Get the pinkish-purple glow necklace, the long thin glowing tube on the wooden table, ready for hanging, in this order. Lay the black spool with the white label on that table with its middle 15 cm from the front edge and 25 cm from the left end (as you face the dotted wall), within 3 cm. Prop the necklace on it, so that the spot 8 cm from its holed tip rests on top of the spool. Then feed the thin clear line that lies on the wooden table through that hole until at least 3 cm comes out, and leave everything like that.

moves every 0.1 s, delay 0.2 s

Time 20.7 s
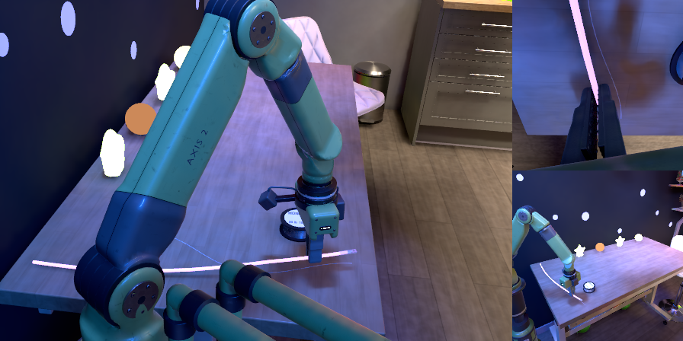C530 R530653437507600501481500598005

R485499551501488498500
R487501544501489498500
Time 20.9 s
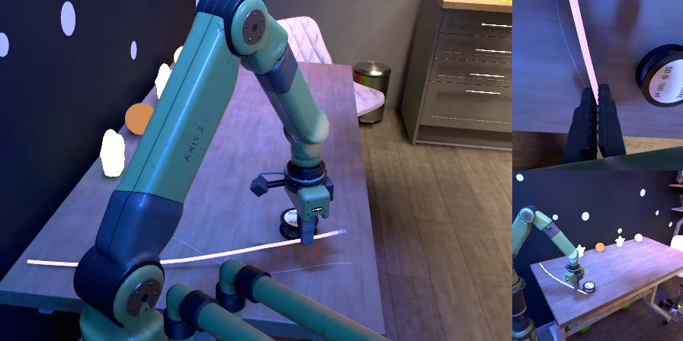C530 R526651450509600503470500595005

R490503536501491498500
R494506522501495499500
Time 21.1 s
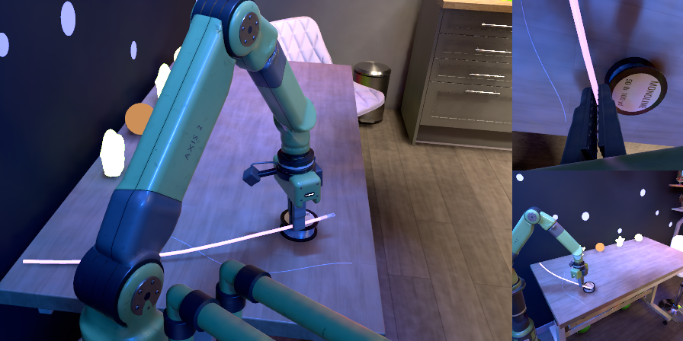C530 R523652459511599504462501593005

R497509511501498500500
R500507503
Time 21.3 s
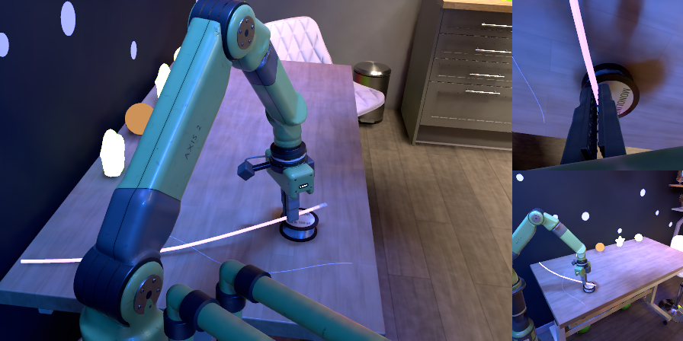C530 R521653465511599505458501591005

hold
hold
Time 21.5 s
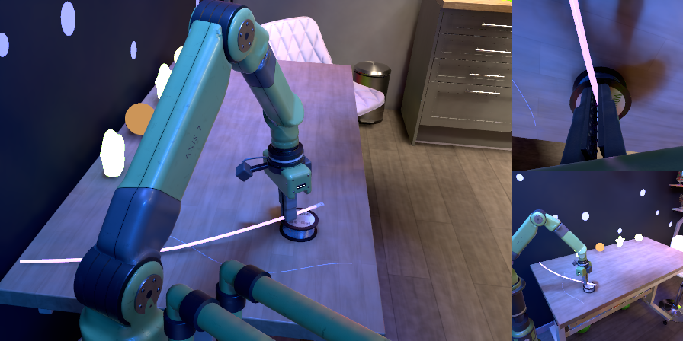C530 R521654466511599505458500591005

R500500500
hold
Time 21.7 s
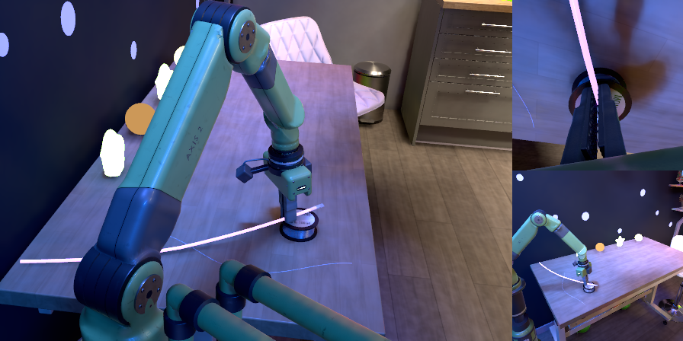C530 R521655466511599505458500591005

R500500500500500500510
R500500500500500500508
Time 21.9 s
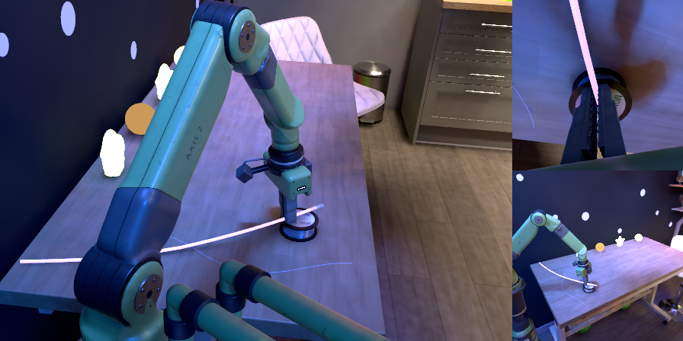C530 R521655466511599505458500591005

hold
hold
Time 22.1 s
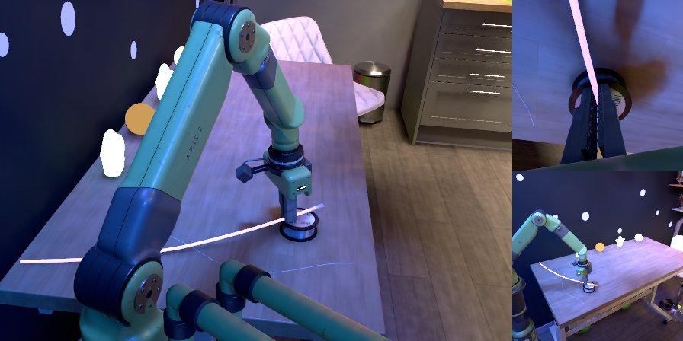C530 R521655466511599505458500591005

hold
hold
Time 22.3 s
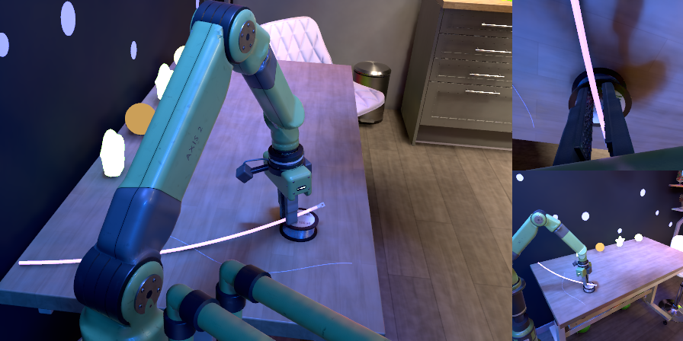C530 R521655466511599506458500591014

R500495499500500500505
R500487499
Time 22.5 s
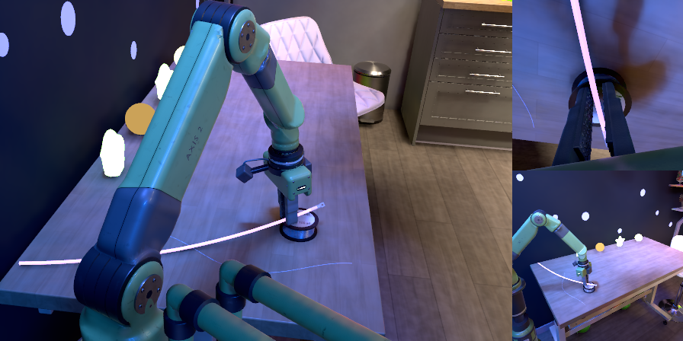C530 R521655466511599506458500591014

R502483490499501501506
R505487476498503503500
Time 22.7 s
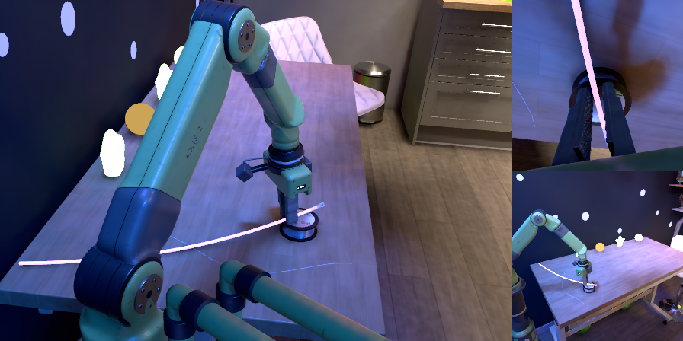C530 R521653465511599505458500591018

R507496463498505505500
R508504457498505506500
